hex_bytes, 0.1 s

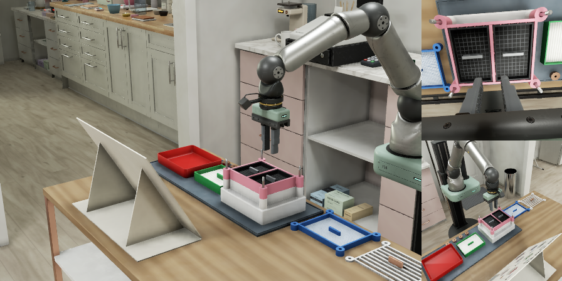R 155 586 1617, 0 100 0, -57 0 82, 26. Base. Camera 771, -1 33 94, 100 2 0

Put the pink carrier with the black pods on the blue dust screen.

804802803800800800C3A800800800
